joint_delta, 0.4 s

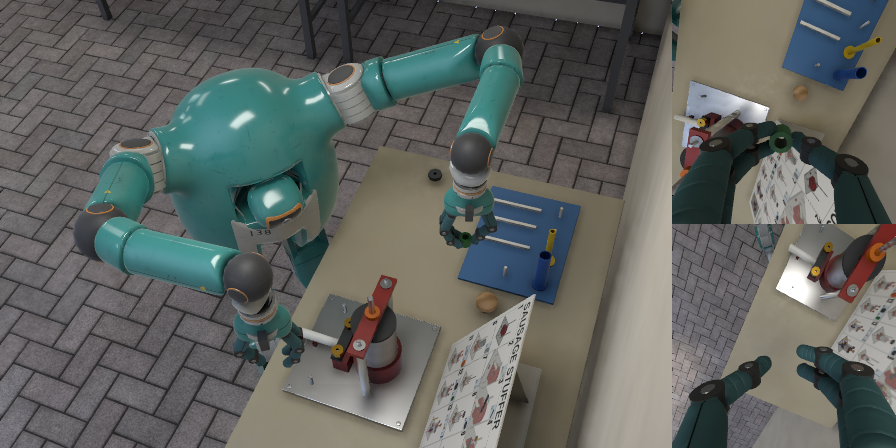R joints 125 48 -91 65 118 -97 -31, 546 -132 351, -1 0 -100, 26 96 0, 27, tips 0 -22 145, 12 22 147, -12 21 147. L joints 116 86 -89 108 -68 91 107, 426 304 284, 0 1 -100, 48 88 1, 13, tips 0 14 145, 12 -16 146, -12 -15 146. Torso joints 468. Base. Camera 1216 -184 1463, -61 18 -77, 39 92 -10

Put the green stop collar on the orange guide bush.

R500500500500500501500501t500500500i500500500m500501500 L503349536477507487482488t500490495i500509497m500509497 B500500500
